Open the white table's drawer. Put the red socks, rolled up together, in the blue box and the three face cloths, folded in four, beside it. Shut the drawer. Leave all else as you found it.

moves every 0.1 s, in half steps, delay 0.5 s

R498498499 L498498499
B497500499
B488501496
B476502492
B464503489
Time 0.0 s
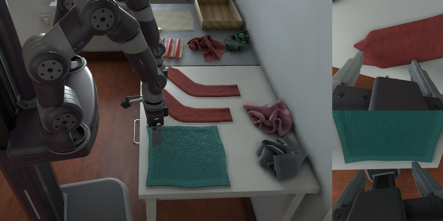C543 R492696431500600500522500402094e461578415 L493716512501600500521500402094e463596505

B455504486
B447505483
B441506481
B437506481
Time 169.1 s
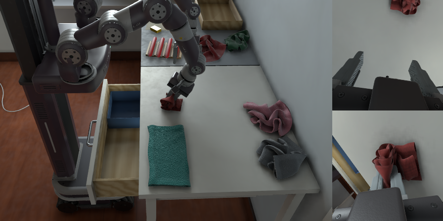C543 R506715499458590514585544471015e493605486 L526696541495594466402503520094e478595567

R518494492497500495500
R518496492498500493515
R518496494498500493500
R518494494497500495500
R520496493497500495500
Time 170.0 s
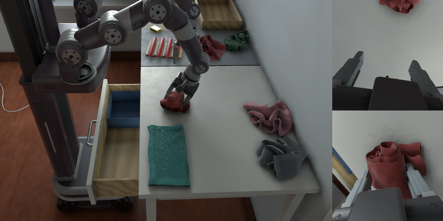C543 R512714497464592513587539470069e493604485 L526696541495594466402503520094e478595567

R518502492497500495500
R514502495499500496500
R509500496
R504498499
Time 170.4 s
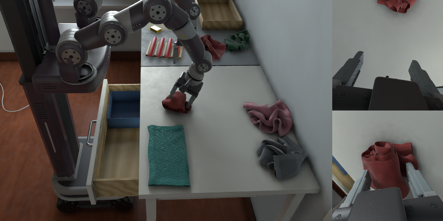C543 R517714495468594511589534469072e493604485 L526696541495594466402503520094e478595567

R500498500
hold
hold
hold
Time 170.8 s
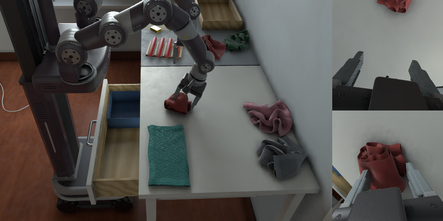C543 R521714494472595510590530469072e493605484 L526696541495594466402503520094e478595567

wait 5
R504498499499500498500
R512498495497500495500
R518496492498500493500
R523492491498500491503
R516486494496500491500
R502478499496500491506
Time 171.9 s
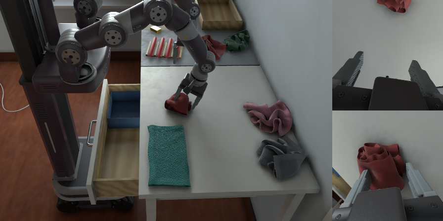C543 R522714493472596510590530469072e494605484 L526696541495594466402503520094e478595567

R496472501496500491500
R493468502496500491504
R491470502496500491500
R489474503497500489504
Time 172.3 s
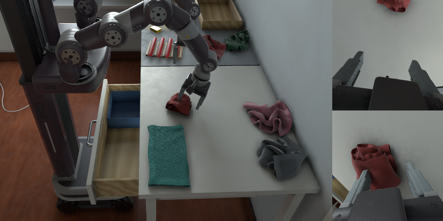C543 R527713492477597508592524468075e494605484 L526696541495594466402503520094e478595567

R486476505495500486500
R485478504495500488505
R482478506495500488500
R480480507495500488500
